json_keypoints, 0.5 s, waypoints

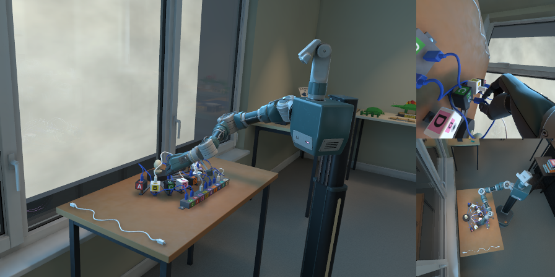R 593 -279 109, 23 -70 -67, 95 30 1, 1, tips 15 36 124, 16 59 126, 6 45 63, -10 43 56, -22 42 51. Base. Camera 1035 1228 714, -37 -89 -26, -93 36 7
{"arm": {"points": [565.2, -194.6, 189.4, 582.8, -282.1, 108.5, 602.6, -275.8, 108.7], "thumb": [15.2, 36.2, 123.6], "index": [16.2, 58.7, 125.5], "middle": [6.4, 45.2, 62.6], "ring": [-10.0, 43.0, 55.8], "little": [-22.1, 42.2, 50.9]}, "base": [0.0, 0.0, 0.000]}

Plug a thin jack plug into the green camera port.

{"arm": {"points": [563.7, -193.1, 187.9, 581.7, -280.5, 107.1, 600.8, -274.5, 107.3], "thumb": [17.2, 45.2, 120.6], "index": [17.7, 48.2, 122.1], "middle": [6.4, 45.4, 62.7], "ring": [-10.3, 42.3, 55.9], "little": [-21.4, 41.4, 50.7]}}
